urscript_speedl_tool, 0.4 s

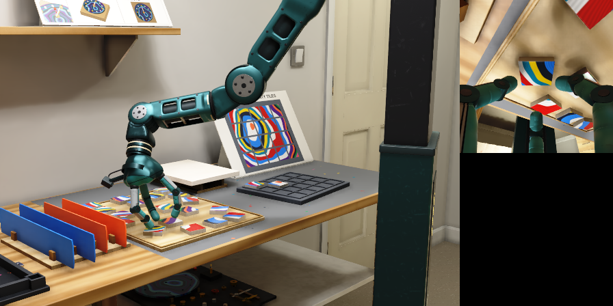R -170 429 1388, 34 94 -4, 55 -16 82, 56, tips 0 -36 153, 32 18 153, -32 18 152. Base. Camera 479, 0 19 98, 100 0 0

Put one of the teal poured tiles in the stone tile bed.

speedl(in_tool([0.009, -0.005, 0.026, 0.00, 0.00, 0.00]), a=5)
rq_move(158)
set_thumb([0.000, 0.000, 0.000])
set_index([0.000, 0.000, 0.000])
set_middle([0.000, 0.000, 0.000])
set_base([0.000, 0.000, 0.000])
